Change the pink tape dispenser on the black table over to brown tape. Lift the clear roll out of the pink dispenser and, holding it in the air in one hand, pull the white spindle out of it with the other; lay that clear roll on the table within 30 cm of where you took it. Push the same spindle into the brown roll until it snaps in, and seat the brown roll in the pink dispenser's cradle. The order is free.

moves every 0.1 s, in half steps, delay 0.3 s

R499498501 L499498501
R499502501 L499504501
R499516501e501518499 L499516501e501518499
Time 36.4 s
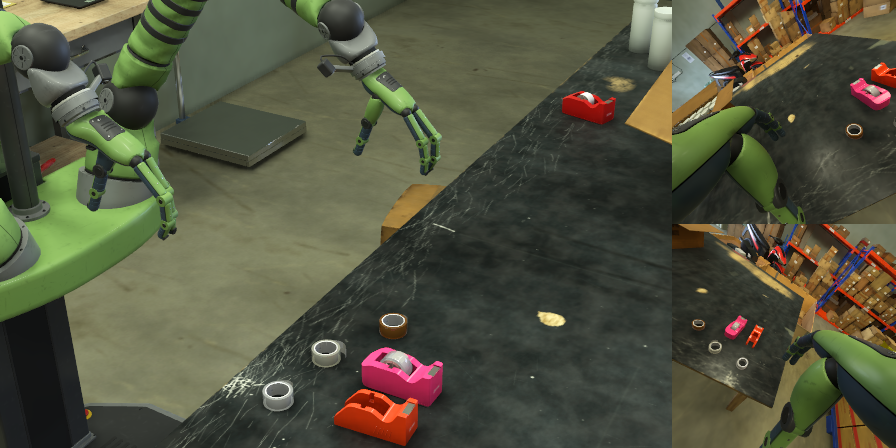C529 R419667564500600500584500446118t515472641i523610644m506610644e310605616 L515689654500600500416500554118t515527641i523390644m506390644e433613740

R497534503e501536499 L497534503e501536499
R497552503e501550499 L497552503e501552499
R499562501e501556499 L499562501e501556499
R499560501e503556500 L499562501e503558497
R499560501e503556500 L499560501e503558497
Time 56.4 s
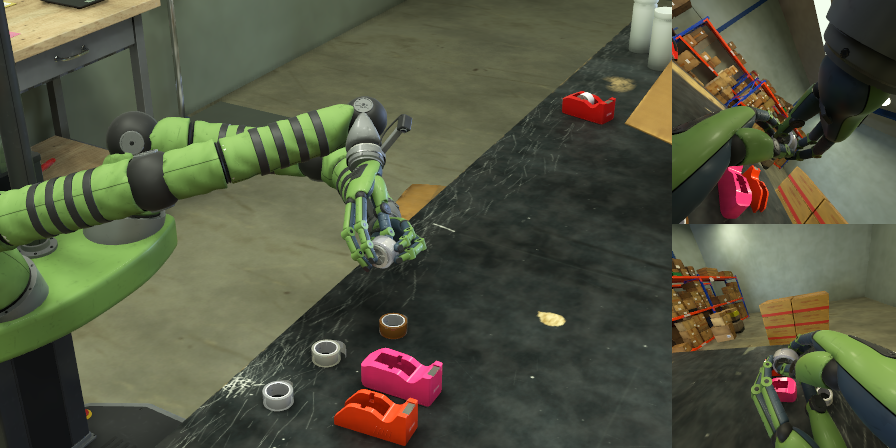C529 R516703601547571448439484423029t526577637i524621640m506621644e413690639 L500705598446495416420535549038t525436642i524381641m505385643e481730746

R490496496
R488496492
R487496490
R487496488
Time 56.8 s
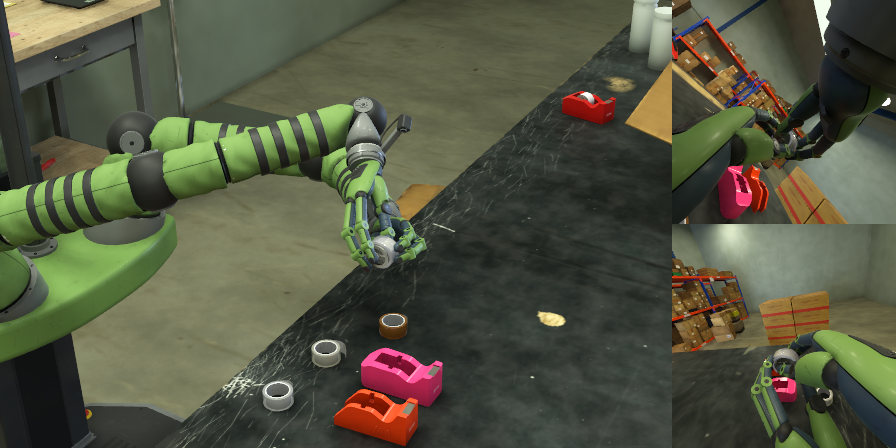C529 R516703600547571448439484423029t526577637i524621641m506621644e413690639 L500705598446495416420535549038t525436642i524381641m505385643e481730746

R488496489
R488496492
hold
hold
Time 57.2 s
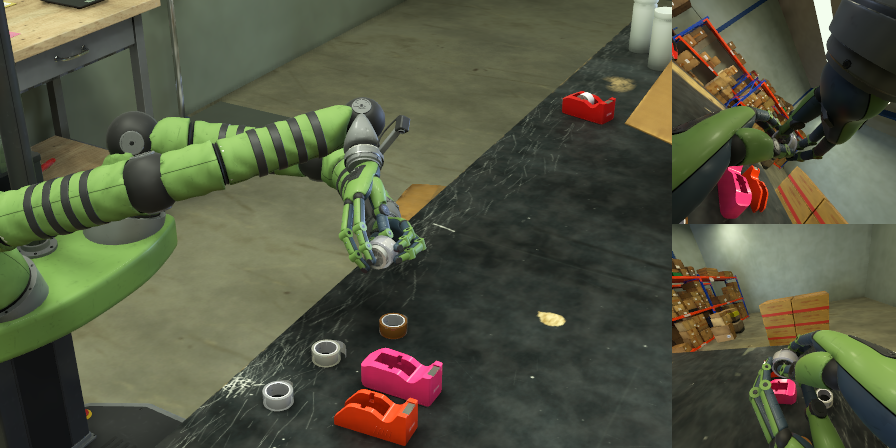C529 R515703599547571448439484423029t526577637i524621641m506621644e412689636 L500705598446495416420535549038t526436642i524381641m505385643e481730746

R493496496
hold
hold
Rt498488505i500499500
Ri499498501
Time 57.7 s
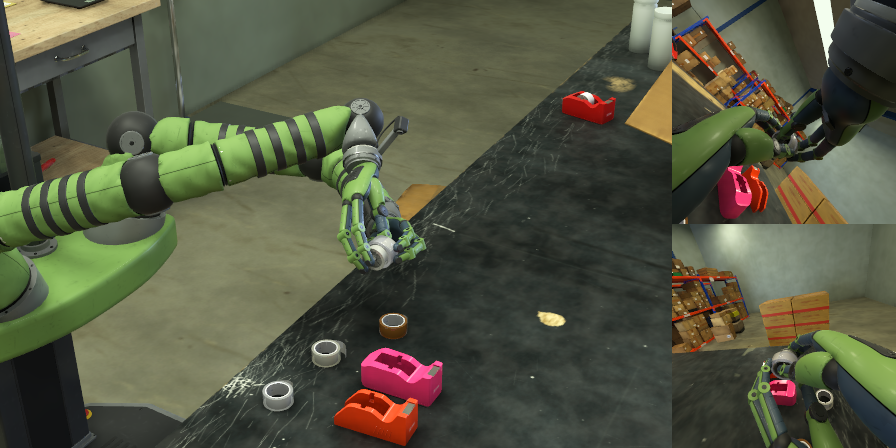C529 R514703598547571448439484423029t525577637i524621641m506621644e411689633 L500705598446495416420535549038t526436642i524381641m505385643e481730746

Rt498488505i499498500
Rt499489504i500499500
Rt500498501i500501500
Rt500501500
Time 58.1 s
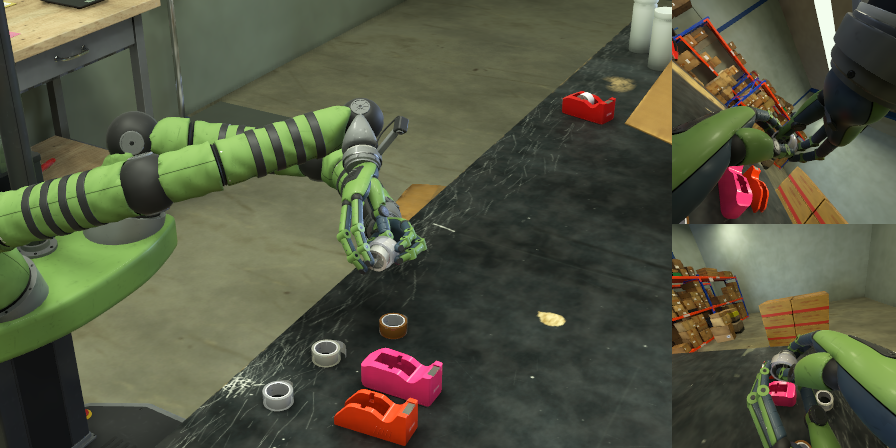C529 R514703598546571448438484423036t524569640i524620641m506621644e411689633 L501705598446495416420534549038t526436642i523381640m505385643e481730746

Rt500502500i500501500
Rt500501500
Rt500499501
Rt499496501
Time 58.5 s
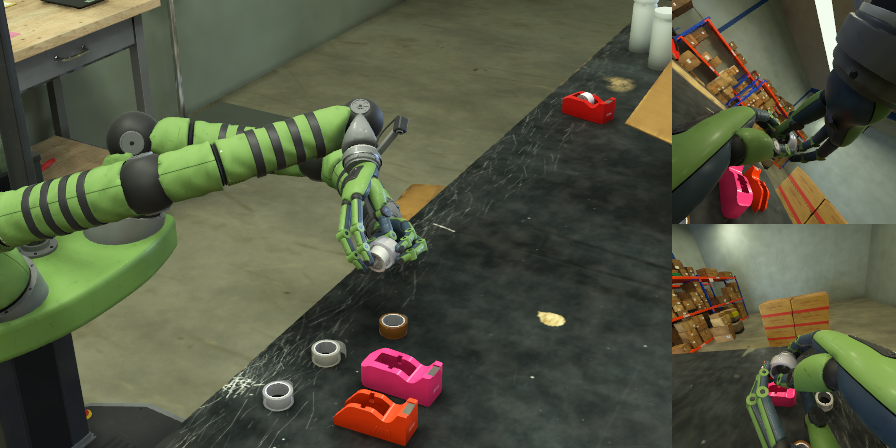C529 R514703598546571447438483423043t524563643i523620641m506621644e411689633 L501705598446495416420534549038t526436642i523381640m505385643e481730746

hold
Rt500499500
Rt500501500
hold
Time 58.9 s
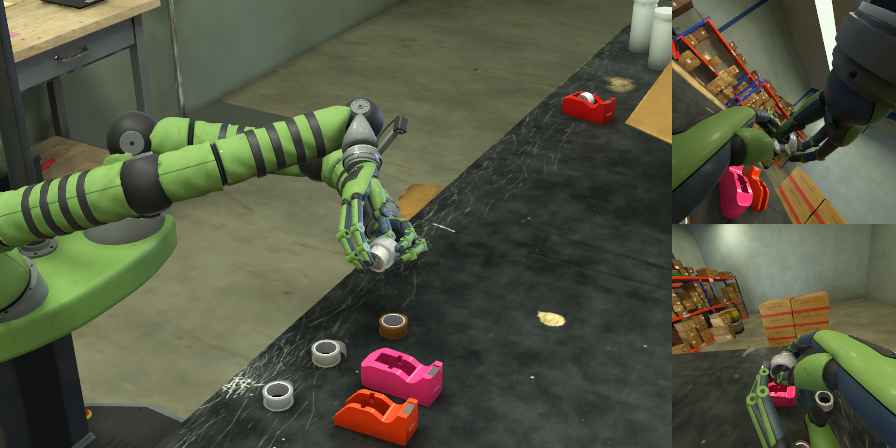C529 R514703598546571447438483423044t523561644i523620641m506621644e411689633 L501705598446495416420534549038t526436642i523381640m505385643e481730746

hold
hold
R494498500t500499500
hold
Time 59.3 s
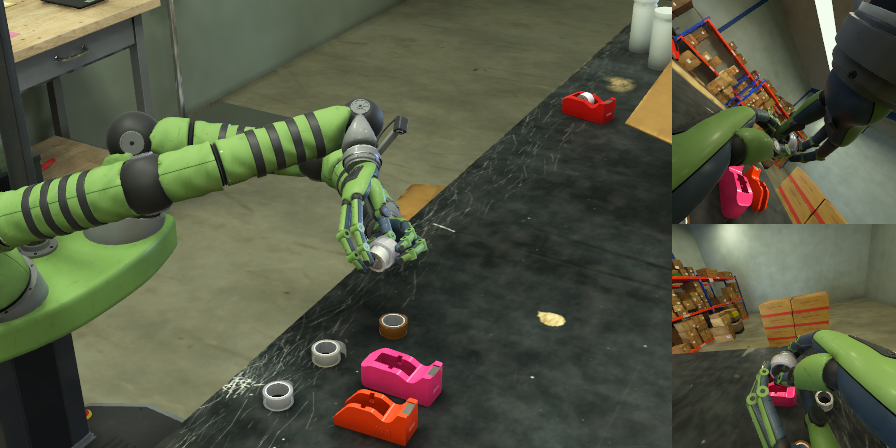C529 R514703598546571447438483423045t523561644i523620641m506621644e411689633 L501705598446495416420534549038t526436642i523381640m505385643e481730746

Rt500497501
Rt500495501
hold
hold
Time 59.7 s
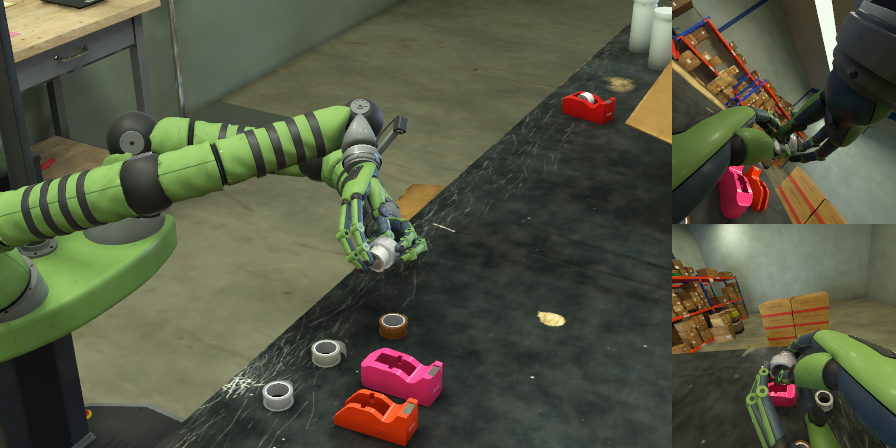C529 R514703598546571447438483423046t523559644i523620641m506621644e411689633 L501705598446495416420534549038t526436642i523381640m505385643e481730746

R496500502t499496501
R499500504t499495501
R500500508
R500498508t500498500
R500498506t500499500
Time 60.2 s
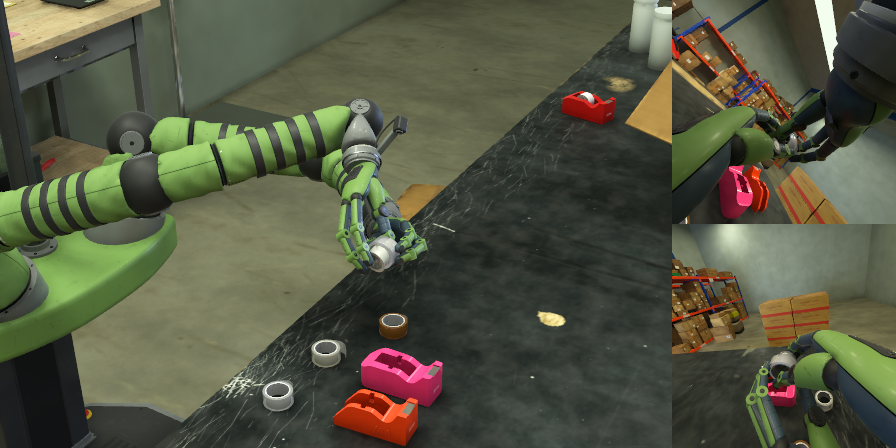C529 R514703598546571447438483423053t522552646i523620641m506621644e411689633 L501705598446495416420534549038t526436642i523381640m505385643e481730746

hold
Rt500499500
Rt500498500
hold
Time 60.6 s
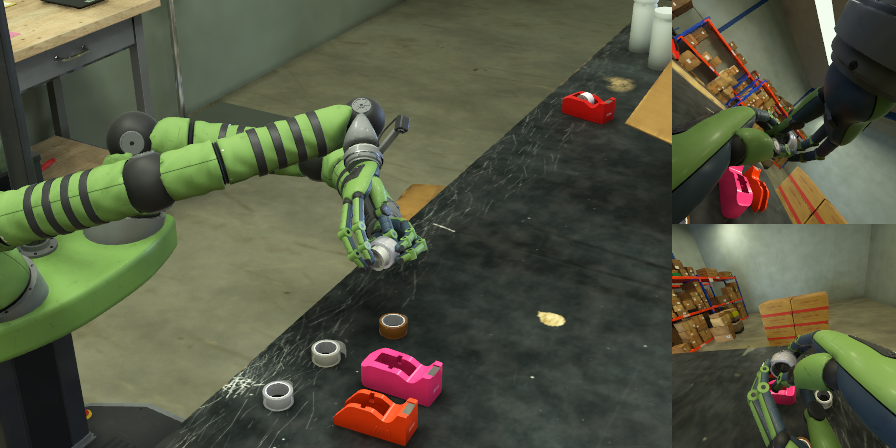C529 R515703600546571447438483423056t522550646i523620641m506621644e412689636 L501705598446495416420534549038t526436642i523381640m505385643e481730746

Rt500498500
R493496499501498499500t499498500
R484490499504494496500
R472480498505486491500
R460470498508478486500e441442373
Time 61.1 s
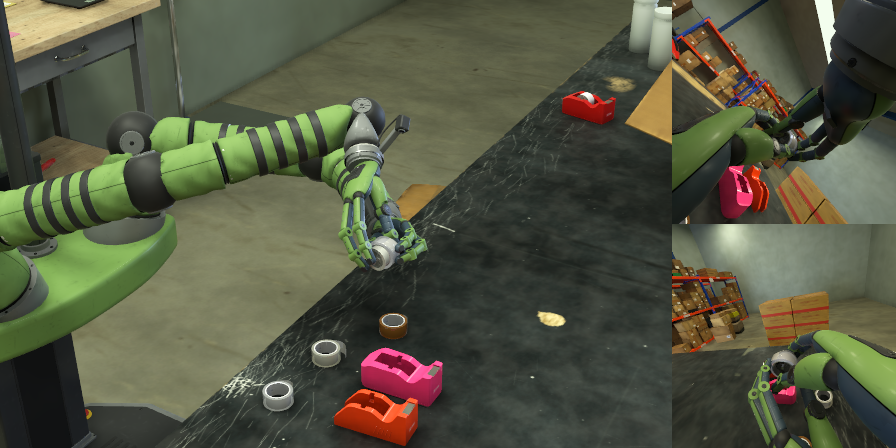C529 R515703600546571447438483423058t522548646i523620641m506621644e412689636 L501705598446495416420534549038t526436642i523381640m505385643e481730746

R453466500512470481500e426434363
R449464504515466478500
R451468503516462477500
R455474496516460477500
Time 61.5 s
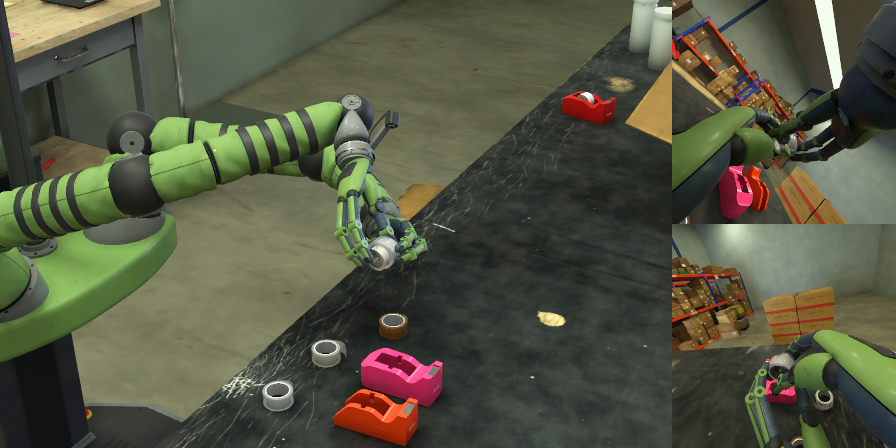C529 R513701600552570452443488419060t521546646i523620641m506621644e407684623 L501705598446495416420534549038t526436642i523381640m505385643e481730746

R460480487516460477500
R464488480518460475500e411504388
R467492477518460475500e414524390
R468492473518460475500e412536395
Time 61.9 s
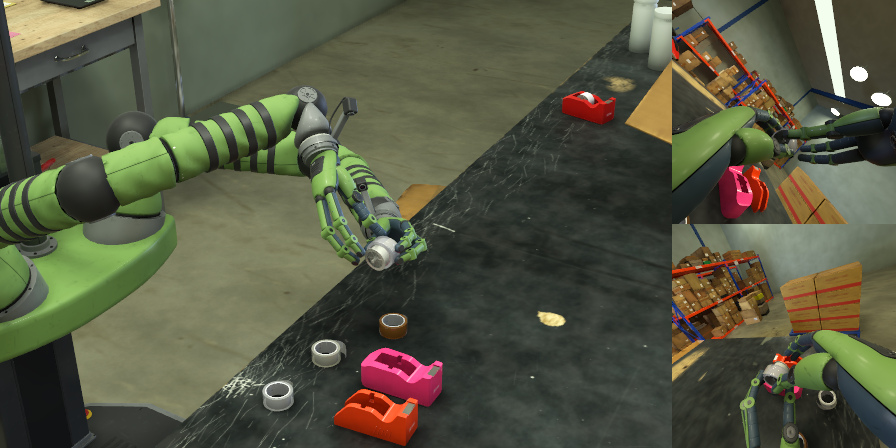C529 R506695601571565473462503407060t521546646i523620641m506621644e389675597 L500705598446495416420534549038t526436642i523381640m505385643e481730746

R470492471518458475500
R471492470516458474500
R471494470516460474500
R471496470516460474500
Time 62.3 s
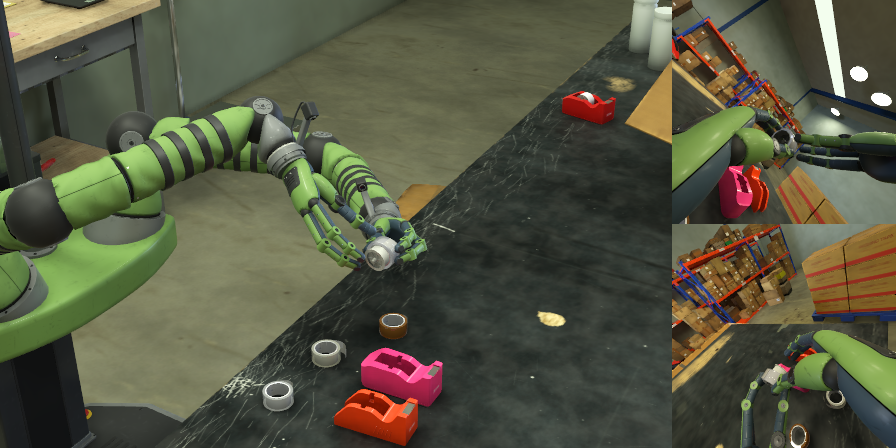C529 R502694598582557493482514403060t521546646i523620641m506621644e379677583 L500705598446495416420534549038t526436642i523381640m505385643e481730746

R474500470516460474500
R478504474516460474500e432578438
R484508476516460474500
R487510479516460474500
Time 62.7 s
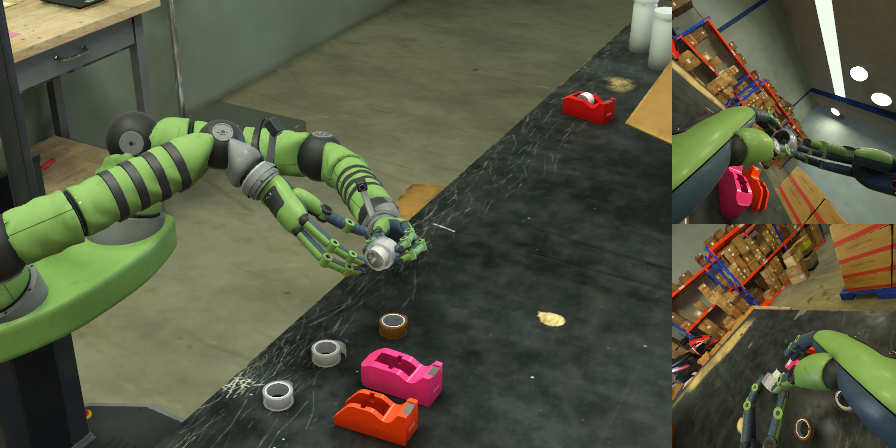C529 R498692594588543521510525404060t521546646i523620641m506621644e361686567 L500705597446495416420534549038t526436642i523381640m505385643e481730746

R490512479516460474500e452580463
R490512479516460474500e457574470
R492514479516460474500e464568477
R492516479516460474500e475574482
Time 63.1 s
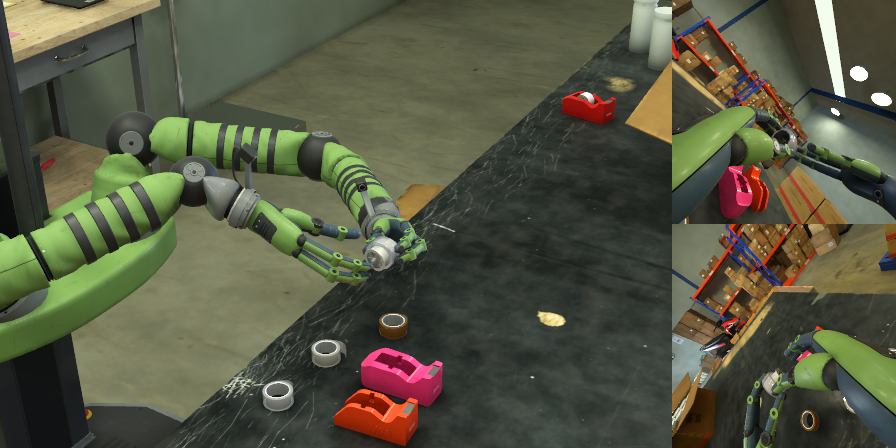C529 R496693592585528544535531412060t521546646i523620641m506621644e351699558 L500705597446495416420534549038t526436642i523381640m505385643e481730746

R494516478516460474500e487584488
R495514476516460474500e503600494
R498514476516462474500e527622506
R501516476516464474500e543638519
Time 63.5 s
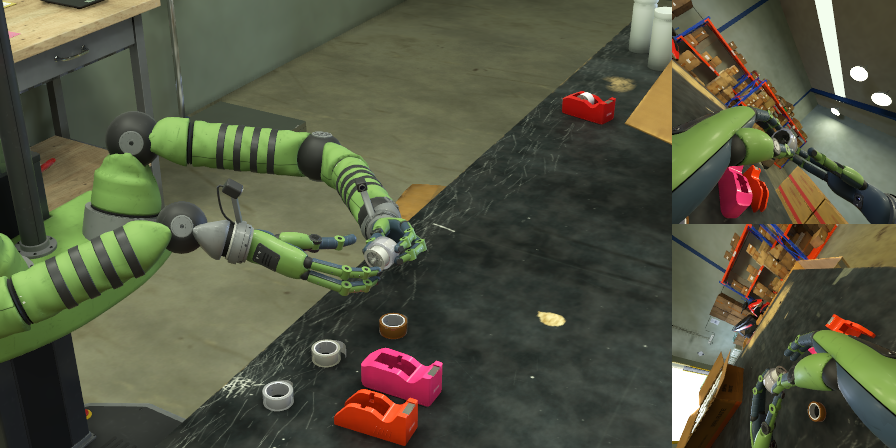C529 R494695590577514562556532423060t521546646i523620641m506621644e347707555 L500705597446495416420534549038t526436642i523381640m505385643e481730746

R504516487514468477500e553628528
R507512501509476484500e546588527
R510506515504486490500e533548520
R512502522e522518512
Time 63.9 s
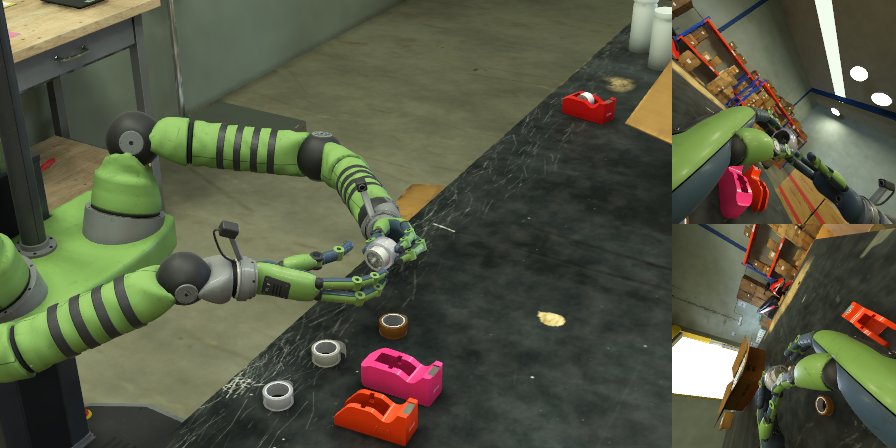C529 R493697587563498578575529441060t521546646i523620641m506621644e349725555 L500705597446495416420534549038t526436642i523381640m505385643e481730746

R510500521e513504507
Re510500504
hold
hold
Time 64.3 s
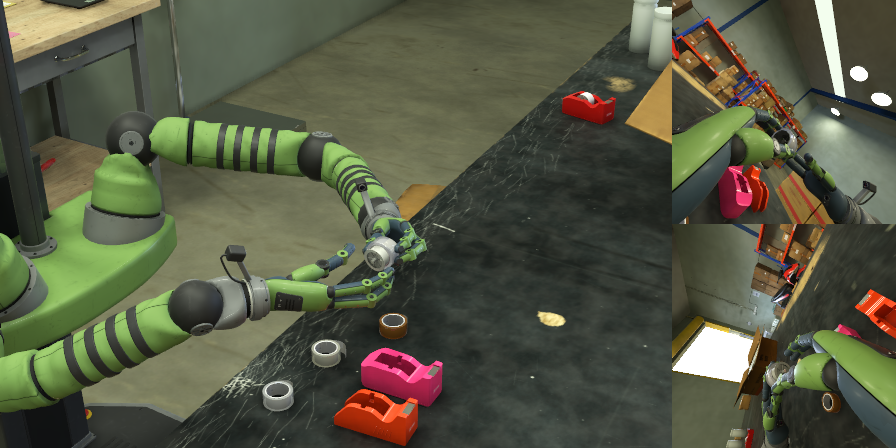C529 R495698588554490584583526450060t521546646i523620641m506621644e355736559 L500705597446495416420534549038t526436642i523381640m505385643e481730746

hold
hold
hold
R500498503
hold
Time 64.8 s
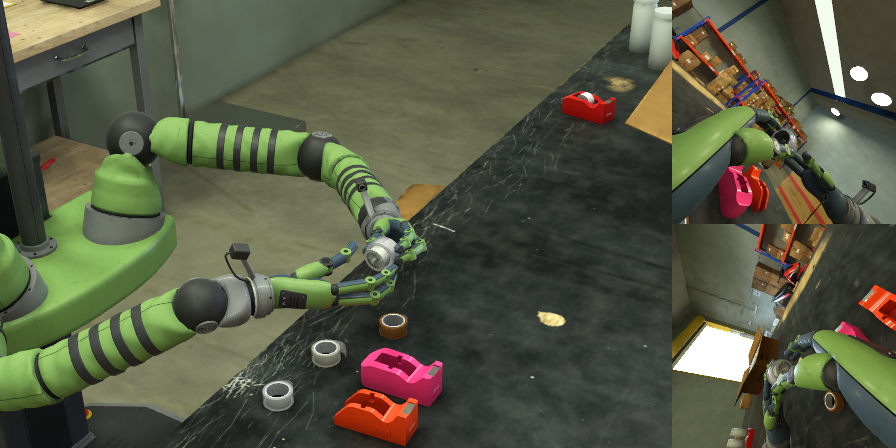C529 R495698589554490584583526450060t521546646i523620641m506621644e356736559 L500705597446495416420534549038t526436642i523381640m505385643e481730746

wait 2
Rt498512497i500493502m500496500
Rt498513497m500493501
Rt499513497i500493502m500493501
Rt501510497i500494501m500493501
Rt501508498i500495501m500494501
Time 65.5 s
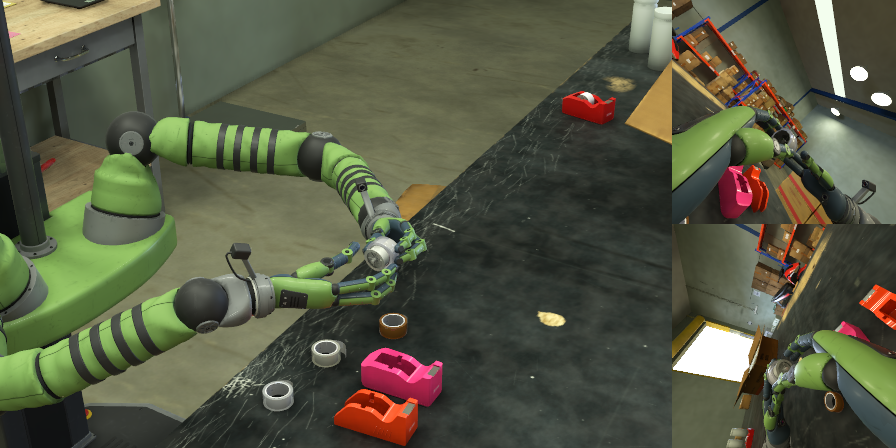C529 R496698589554490584583526450051t520551645i523617642m506619644e356736559 L500705597446495416420534549038t526436642i523381640m505385643e481730746

Rt501506498i500495501m500495500
Rt501507498i500493501m500496500
Rt501505498i500493501
R499498504t500502500i499494501m500497500
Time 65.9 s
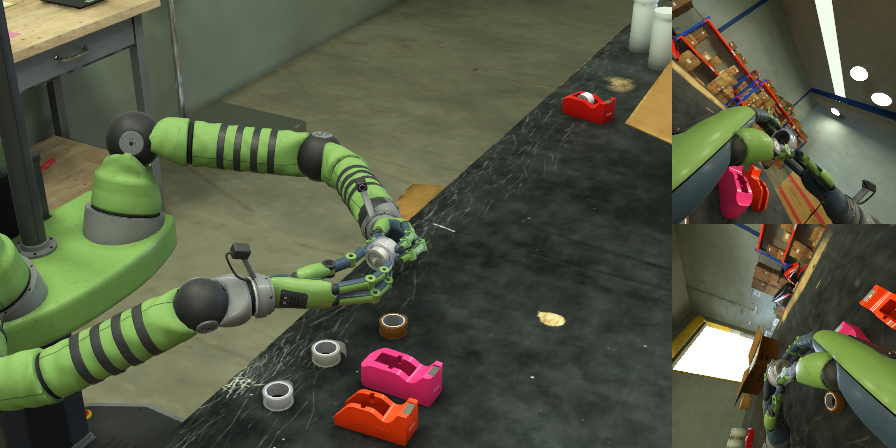C529 R496698589554490584583526450032t520563642i523610644m506610646e356736559 L500705597446495416420534549038t526436642i523381640m505385643e481730746

Rt500499500i499494501m500498499
Rt500498501i498494501m500498499
Rt500497501m500498499
R497496503i498496500m500498499
Ri499497500m500498499
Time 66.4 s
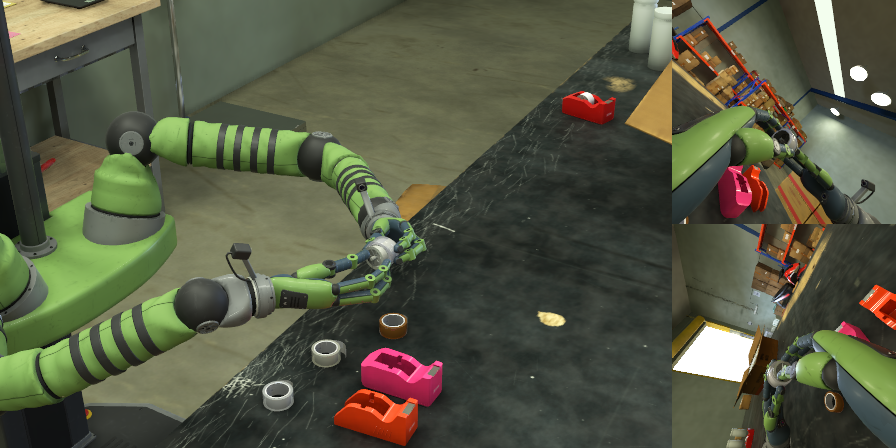C529 R496698589554490584583526450023t520568640i523606644m506606645e356736559 L500705597446495416420534549038t526436642i523381641m505385643e481730746

R496496502t499498501i500498500
R494498497t499500500m500499500
R490496493t499502499i501498500m500498500
R487496488t500503499i501497500m500497500
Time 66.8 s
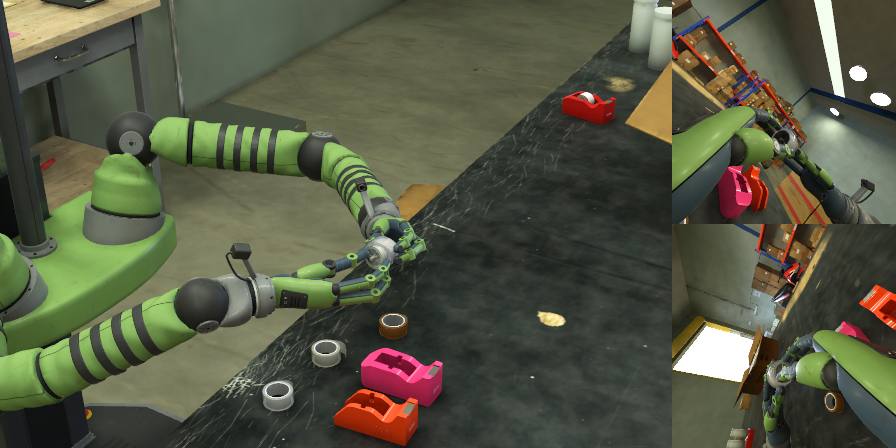C529 R496698589554490584583526450023t521566641i522605644m506604644e356736559 L500705597446495416420534549038t526436642i523381641m505385643e481730746

R481496479t501501500i501497500m500496500
R475496468t501499500i500496500m501496500
R472496463i500499500m501499500
R472496460t500499500i499501500m500502500
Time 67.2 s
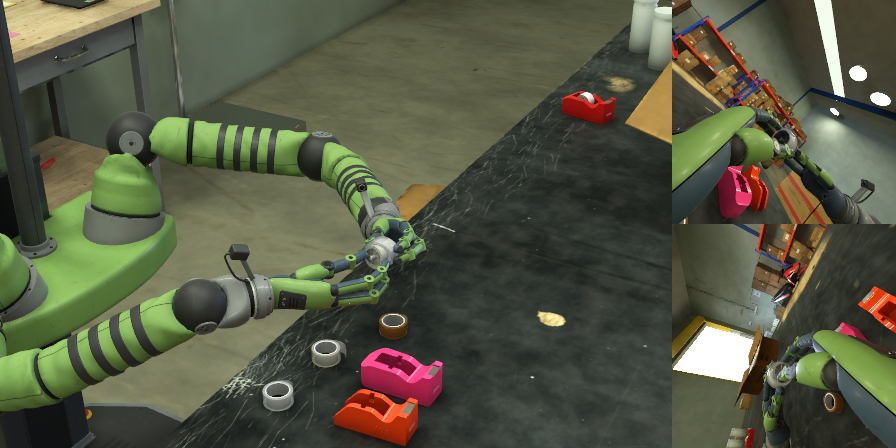C529 R495698588554490584583526450020t520568641i524604644m506603644e355736559 L500705597446495416420534549038t526436642i523381640m505385643e481730746

R477496469
hold
Ri500501500m500501500
hold
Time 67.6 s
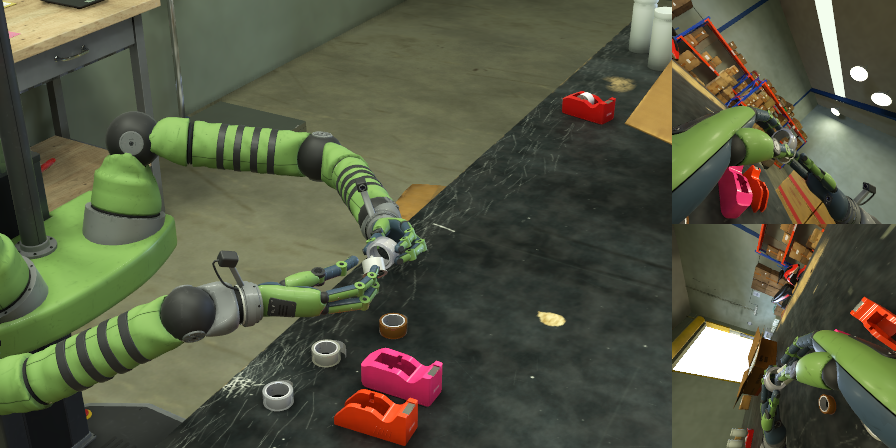C529 R491698583554490584583526450020t520566641i524602644m507601644e352737558 L500705597446495416420534549038t526436642i523381640m505385643e481730746

hold
hold
hold
hold
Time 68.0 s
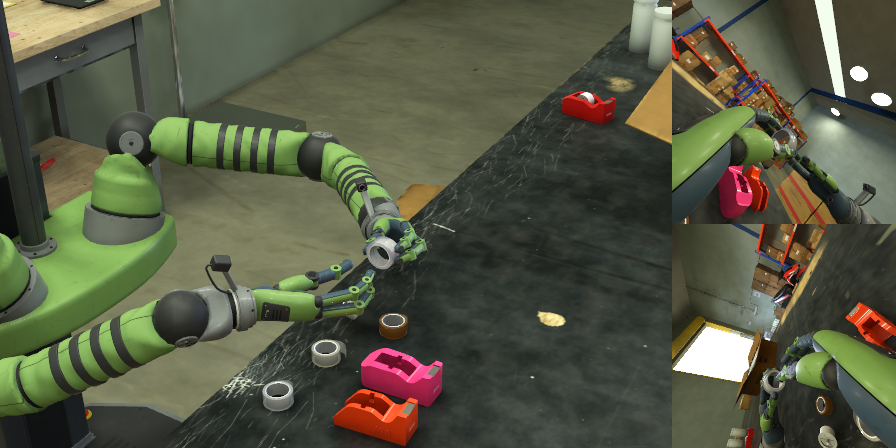C529 R490697580554490584583526450021t520566641i523604644m506602644e351737558 L500705597446495416420534549038t526436642i523381640m505385643e481730746

hold
hold
hold
hold
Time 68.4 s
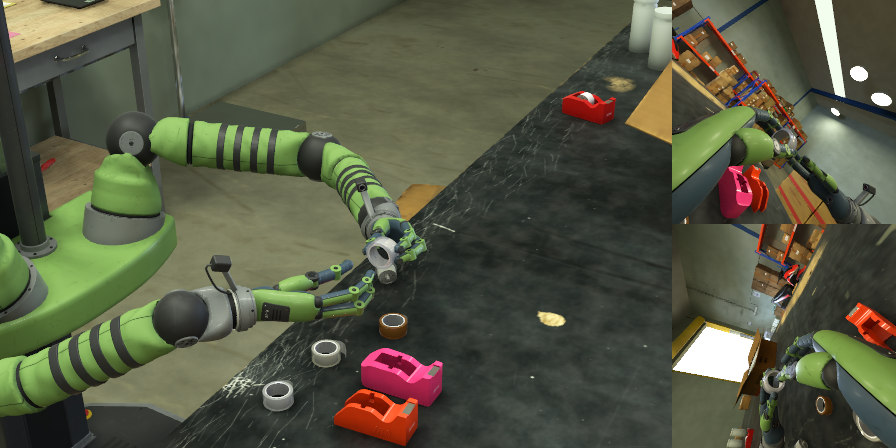C529 R490697580554490584583526450021t521567641i523604644m506602644e351737558 L500705597446495416420534549038t526436642i523381640m505385643e481730746

hold
hold
hold
hold
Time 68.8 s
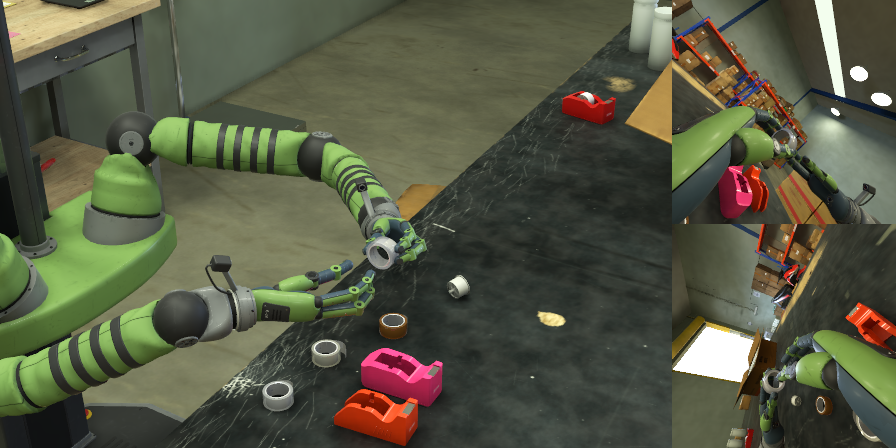C529 R490697580554490584583526450021t520567641i523604644m506602644e351737558 L500705597446495416420534549038t526436642i523381640m505385643e481730746

hold
hold
hold
hold
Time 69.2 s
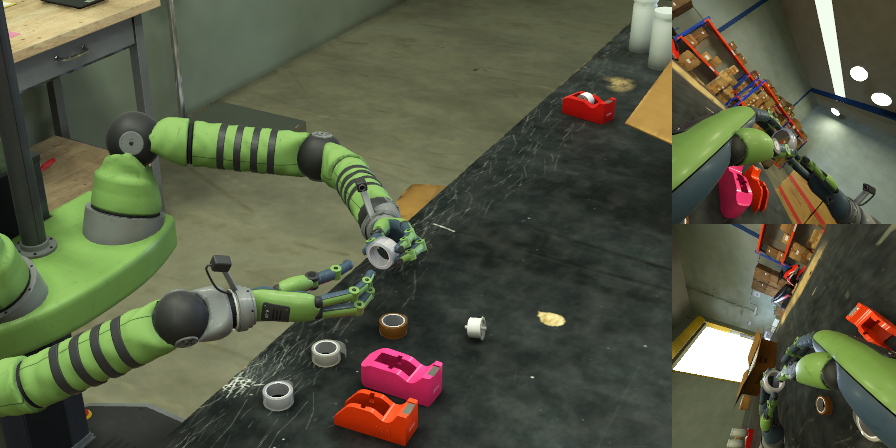C529 R490697580554490584583526450021t520567641i523604644m506602644e351737558 L500705597446495416420534549038t526436642i523381640m505385643e481730746

hold
hold
hold
hold
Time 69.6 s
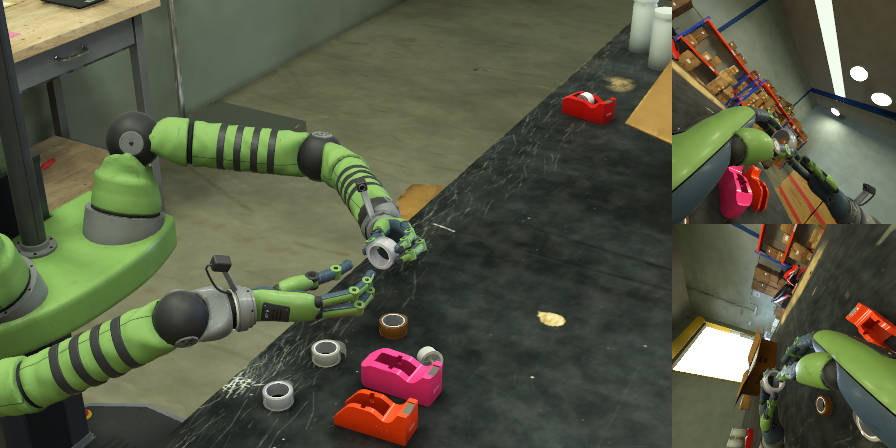C529 R490697580554490584583526450021t520567641i523604644m506602644e351737558 L500705597446495416420534549038t526436642i523381640m505385643e481730746

hold
hold
hold
hold
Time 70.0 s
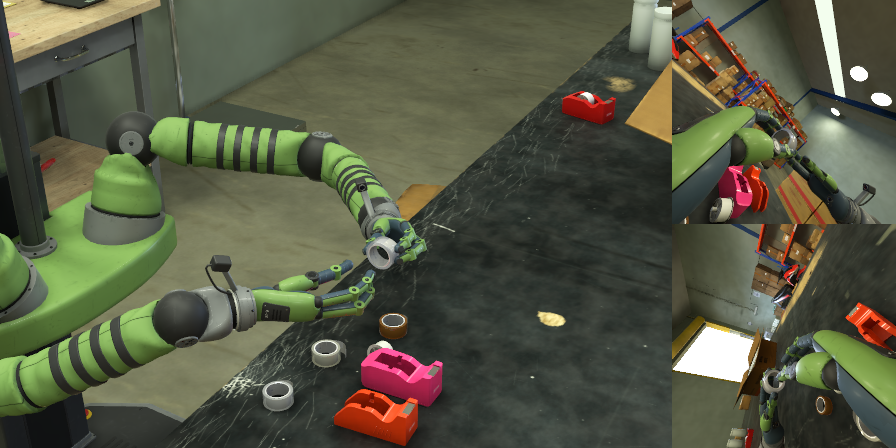C529 R490697580554490584583526450021t520567641i523604644m506602644e351737558 L500705597446495416420534549038t526436642i523381640m505385643e481730746

hold
hold
hold
hold
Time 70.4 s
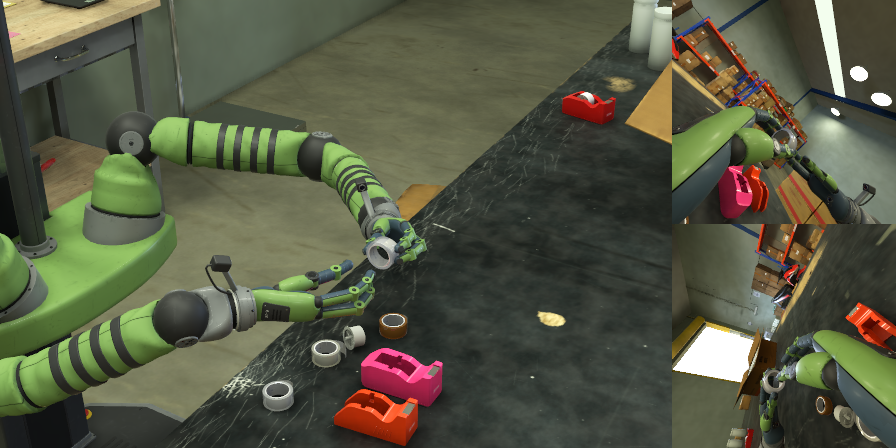C529 R490697580554490584583526450021t520567641i523604644m506602644e351737558 L500705597446495416420534549038t526436642i523381640m505385643e481730746

hold
hold
hold
hold
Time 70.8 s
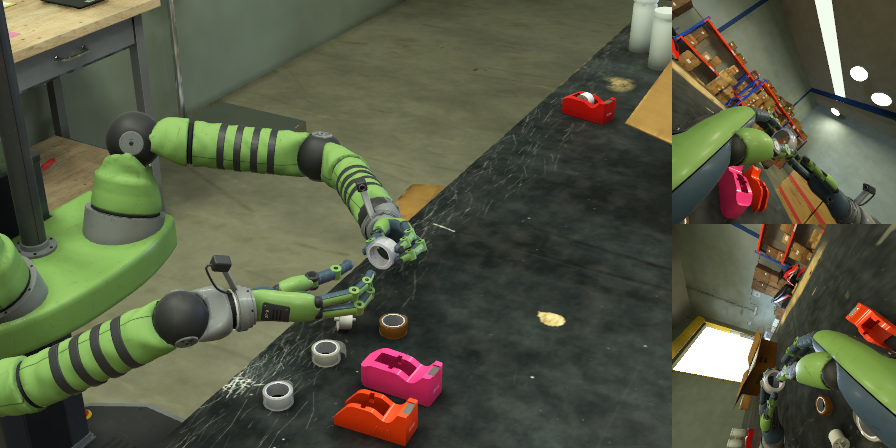C529 R490697580554490584583526450021t520567641i523604644m506602644e351737558 L500705597446495416420534549038t526436642i523381640m505385643e481730746

hold
hold
hold
hold
